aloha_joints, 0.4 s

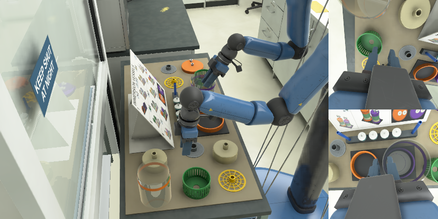R joints -9 -19 132 -2 -78 4, 425 -167 167, 56 6 -82, 9 -100 -1, 22. L joints 1 23 92 0 -110 0, 581 228 178, 10 1 -100, 3 -100 0, 28. Torso joints 832. Base. Camera 694 1014 1026, -5 -77 -64, -99 10 -5
[0.023, 0.407, 1.606, -0.004, -1.918, 0.003, 0.30, -0.161, -0.336, 2.307, -0.033, -1.369, 0.068, 0.23, 0.832, 0.000, 0.000, 0.000]

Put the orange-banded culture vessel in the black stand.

[0.030, 0.640, 1.224, -0.008, -1.725, 0.044, 0.30, 0.068, -0.187, 2.305, 0.107, -1.562, -0.179, 0.34, 0.832, 0.000, 0.000, 0.000]
